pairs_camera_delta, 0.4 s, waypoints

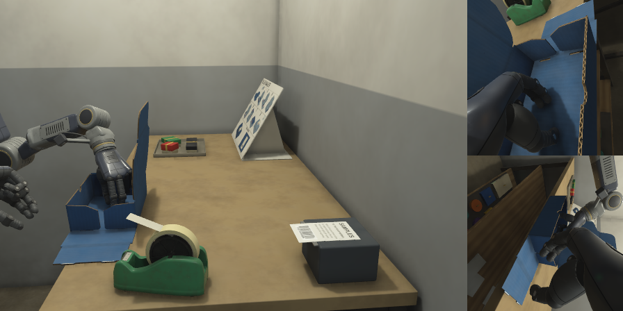R -415 121 798, 71 66 25, -9 -26 96, 46, tips 15 16 124, 23 77 125, 7 77 125, -10 40 66, -22 39 59. L -318 126 1061, 1 96 27, -63 -20 75, 40, tips 15 -18 124, 24 -74 125, 7 -73 125, -10 -40 66, -21 -39 60. Base. Camera 422, -1 -96 -27

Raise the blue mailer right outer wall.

R: position x=+1 y=+0 z=+0 rotation rx=+0.0 ry=+0.0 rz=+0.1 thumb thumb_x=+0 thumb_y=+0 thumb_z=+0 index index_x=+0 index_y=+0 index_z=+0 middle middle_x=+0 middle_y=+0 middle_z=+0 ring ring_x=+0 ring_y=+0 ring_z=-1 little little_x=+0 little_y=+0 little_z=+0 | L: position x=-1 y=+12 z=+4 rotation rx=+0.2 ry=+0.0 rz=+0.5 grip=-17 thumb thumb_x=+1 thumb_y=-12 thumb_z=-1 index index_x=-1 index_y=+5 index_z=+0 middle middle_x=-1 middle_y=+5 middle_z=-1 ring ring_x=+0 ring_y=+0 ring_z=-3 little little_x=+1 little_y=+0 little_z=-3 | base forward=+0 left=+0 turn_left=+0.0
